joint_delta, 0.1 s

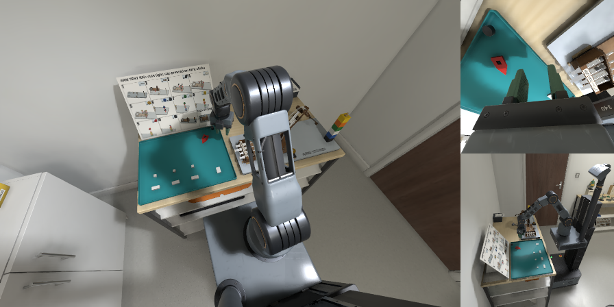R joints -3 31 100 -2 47 35, 535 17 93, 3 -3 -100, -52 -86 1, 37. Torso joints 466. Base. Camera 9 145 682, 54 -17 -82, -30 -95 0

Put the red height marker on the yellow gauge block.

R454588395513531552500 B500500500
